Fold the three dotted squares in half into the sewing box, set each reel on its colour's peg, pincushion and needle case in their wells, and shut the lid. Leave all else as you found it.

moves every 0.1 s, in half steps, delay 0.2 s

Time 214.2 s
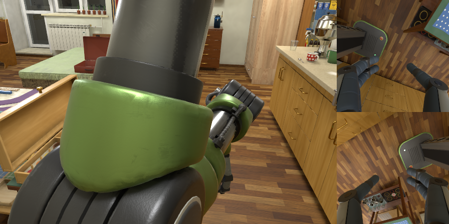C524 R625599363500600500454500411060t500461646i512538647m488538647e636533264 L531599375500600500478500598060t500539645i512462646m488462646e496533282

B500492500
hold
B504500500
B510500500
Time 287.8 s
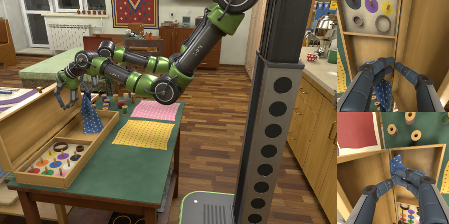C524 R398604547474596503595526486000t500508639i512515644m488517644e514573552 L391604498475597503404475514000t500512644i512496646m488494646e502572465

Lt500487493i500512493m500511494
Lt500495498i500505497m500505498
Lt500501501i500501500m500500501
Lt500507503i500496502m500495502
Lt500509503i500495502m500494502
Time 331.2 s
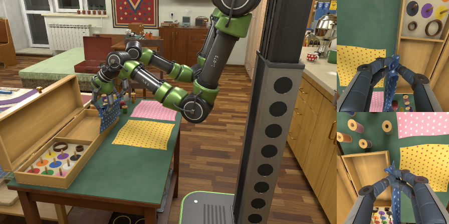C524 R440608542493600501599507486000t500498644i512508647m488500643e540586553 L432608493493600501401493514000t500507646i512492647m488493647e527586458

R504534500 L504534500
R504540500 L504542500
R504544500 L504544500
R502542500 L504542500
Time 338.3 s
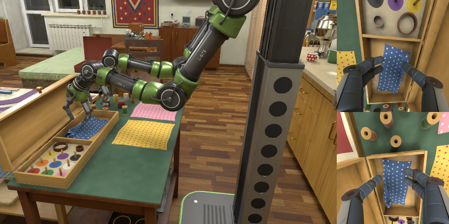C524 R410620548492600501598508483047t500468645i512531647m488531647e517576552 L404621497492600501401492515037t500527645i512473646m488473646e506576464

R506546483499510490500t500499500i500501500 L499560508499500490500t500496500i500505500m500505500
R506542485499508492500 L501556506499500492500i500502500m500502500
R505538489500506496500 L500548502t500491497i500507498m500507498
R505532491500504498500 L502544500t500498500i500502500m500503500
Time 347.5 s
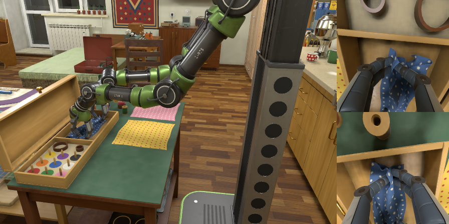C524 R413643543501600500598500482000t500489646i512504647m488506647e515575551 L406643498500600500401500515000t500510646i512493647m488494647e503575465

Ri500475485 Lt500493497i500506497m500506497
Lt500480490i500514492m500514492
Lt500470483i500521487m500523487
Lt500468480i500524486m500525485
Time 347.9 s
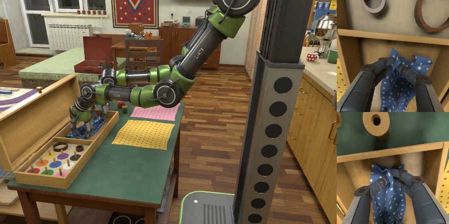C524 R413643543501600500598500482000t500490645i512504647m488505647e515575551 L406643498500600500401500515000t500511645i512496647m488496647e503574465

hold
hold
hold
hold
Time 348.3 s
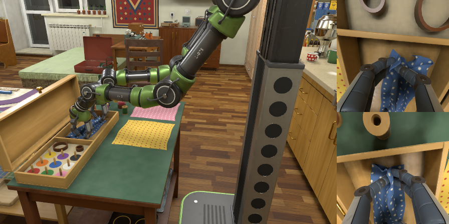C524 R413643543501600500598499482000t500490645i512504647m488505647e515575551 L406643498500600500401500515000t500508644i512497646m488496646e503575465

hold
L502502500
R502494500 L502494500
R500484500500500502500 L500484500
R498470500 L498470500500500502500
R496460500 L498460500
R498452500500500502500 L500452500500500504500
R500450500500500504500 L500448500
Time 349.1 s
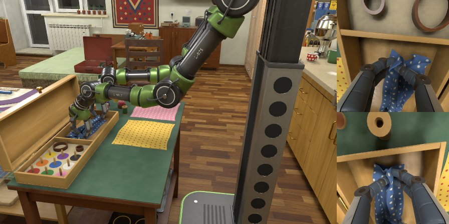C524 R413640544500600500598500482000t500490645i512504647m488505647e516575551 L405641498500600500401500515000t500508644i512497646m488496646e504575465

R502444500 L502444500500500504500
R504438500500500504500 L502438500500500504500
R504428500500498504500 L506430499500500504500
R506420499501498506500 L508420499501500506500
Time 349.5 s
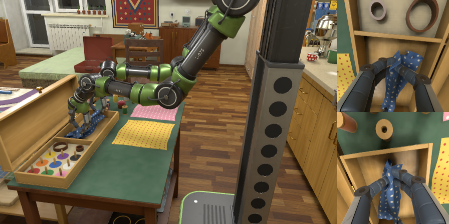C524 R412632544498600501598502482000t500490645i512504647m488505646e517576551 L405632498498600500401498514000t500508644i512497646m488496646e505575465

R508414499501498506500 L510414499501498506500
R512410499501498506500 L512410499501498506500
R514410500501498506500 L514410498501498506500
R514414500501496506500 L516414498
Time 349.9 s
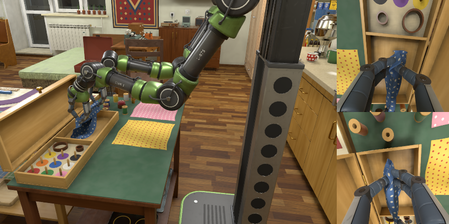C524 R413617543494600501598506483000t500490645i512504647m488505646e519577551 L406617498494600501401494514000t500508644i512497646m488496646e507577464

R514420500501496506500 L516420498500500504500
R516430498 L516430498500500504500
R516444498 L518444498
R518458498500500502500 L520458498500498502500
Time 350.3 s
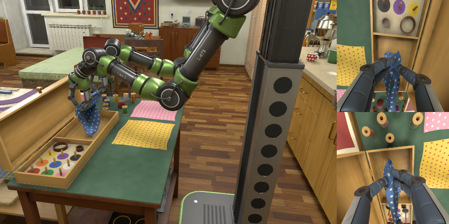C524 R415604544491600501598509485000t500490645i512504647m488505646e519577551 L408604497491600501401491513000t500508644i512497646m488496646e507577464

R520472498 L522472497
R526482497 L526482497
R532488496 L530488496
R536490496 L536492496
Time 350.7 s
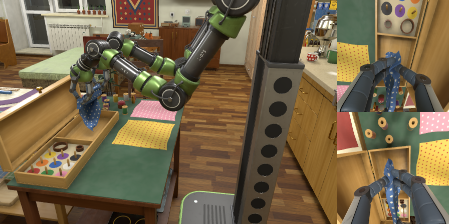C524 R418597543490599501598510485000t500490645i512504647m488505646e520578551 L412597497490599502401490513000t500508644i512497646m488496646e509578464

R538494495 L538494495
R538496495 L538494495
R534496496 L534494496
R528496497 L528496497
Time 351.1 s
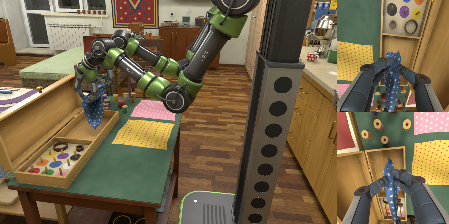C524 R424596542489599501598511485000t500490645i512504647m488505646e524580551 L417596496490599502401490512000t500508644i512497646m488496646e513580463

R518496498 L518498498
hold
hold
hold
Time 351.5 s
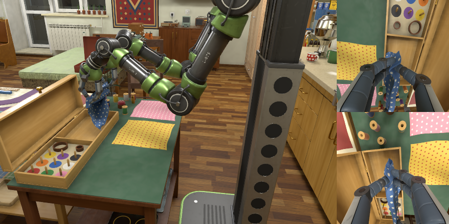C524 R428596542490599501598511485000t500490645i512504647m488505646e527581551 L421596496490599502401490513000t500508644i512497646m488496646e515581463

hold
R488500500500500502500 L488498500500500502500
R472500499500500504500 L472500499501500506500
R450502500501500508500 L452500500501498508500
R437502500501500510500 L437502500501498510500
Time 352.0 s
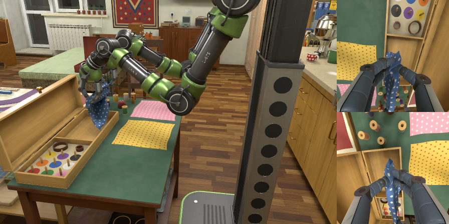C524 R427596542489599501598511485000t500490645i512504647m488505646e527581551 L420596496490599502401489513000t500508644i512497646m488496646e515581463

R427502499501500512500 L430500501501496512500
R423502499501500512500 L425502499501496512500
R423500498501500512500 L425502499501496512500
R427502497501500512500 L430502501501498510500
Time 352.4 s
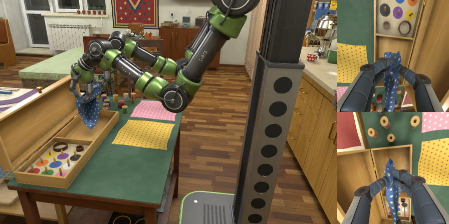C524 R414597542484599502598517485000t500490645i512504647m488505646e519577550 L407597496483599502402483511000t500508644i512497646m488496646e509578464

R437502496 L440504501501498508500
R447506497501500506500 L450504500503500508500
R459510495500500504500 L464510500
R469520492 L474518499
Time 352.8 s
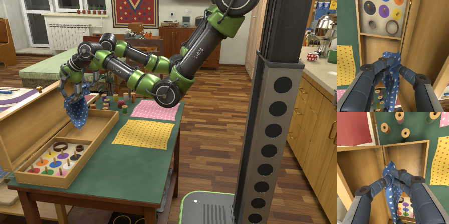C524 R402597541479598503597521485000t500492645i512502646m488504646e512573549 L396598496479598502403479509000t500508644i512497646m488496646e502574465

R475534491 L480530500500500502500
R478546489t500530481 L482540500
R479558491 L484550502
R480566488 L484556502
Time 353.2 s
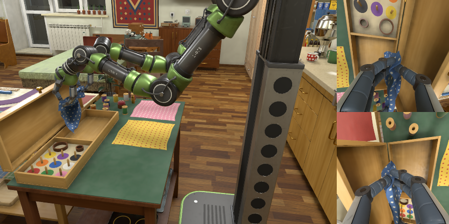C524 R396603540478598503596522485000t500492645i512502646m488504646e509571549 L391602496478597503403478509000t500508644i512497646m488496646e500573465

R485572490 L488560501
R487574490 L490560499
R491570491 L494556499
R495566491 L498552500
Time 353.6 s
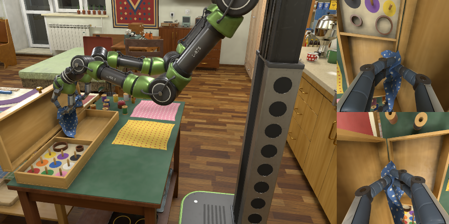C524 R393615538478598503597522486000t500492645i512502646m488504646e508570548 L388612496478597503403478509000t500508644i512497646m488496646e500572465

R501562492500500500500 L502546500500500500500
R505560493500500498500 L506542501500500498500
R509558495499500494500 L512536500499500494500
R513558494499500490500 L516534500499500492500
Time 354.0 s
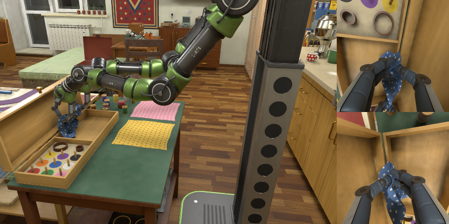C524 R392626537479598503597521485000t500492645i512502646m488504646e507569547 L388621496478598503403478509000t500508644i512497646m488496646e500572465

R515554494499500488500 L520532500499500492500
R515550494498500486500 L520530500499500492500
R513542494499500488500 L520524500499500492500
R511532495497500490500 L516518500499500492500
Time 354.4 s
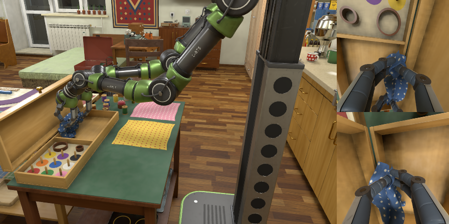C524 R394636536485599502598515485000t500492645i512502646m488504646e504566546 L391627496483598502402483509000t500508644i512497646m488496646e500572465

R508518497 L512510499
L506504499
hold
hold
